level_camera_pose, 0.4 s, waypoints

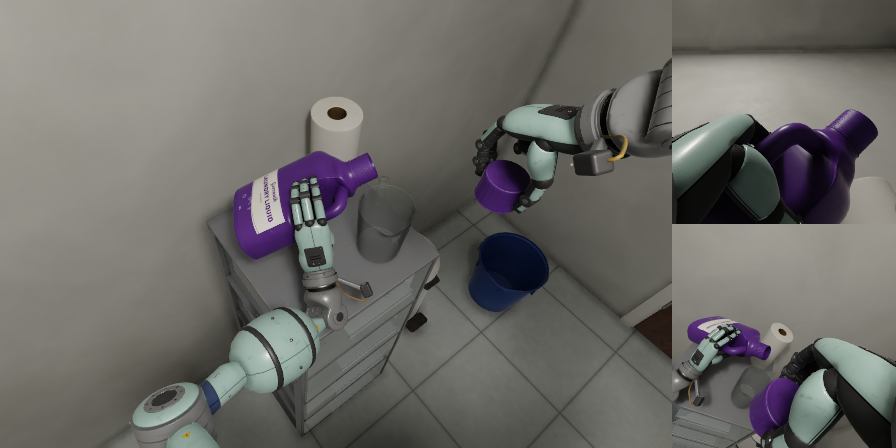R 236 400 364, 0 100 0, -44 0 90, 51, tips 16 11 125, 24 77 125, 6 76 126, -10 44 55. L 3 646 527, -10 -4 99, 22 97 6, 82, tips 15 5 125, 20 -94 128, 4 -91 126, -12 -93 122. Camera 838, 5 81 59, 100 -6 0
R559600341500600500456500590051t500500500i500500500m500500500r500500500 L501661382490496599522597506082t500500500i500500500m500500500r500500500

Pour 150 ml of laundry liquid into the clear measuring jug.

R559600341500600500456500590036t501513499i500494500m500493498 L502659380493491599502600509067t493451496i502519502m501513499r500498500
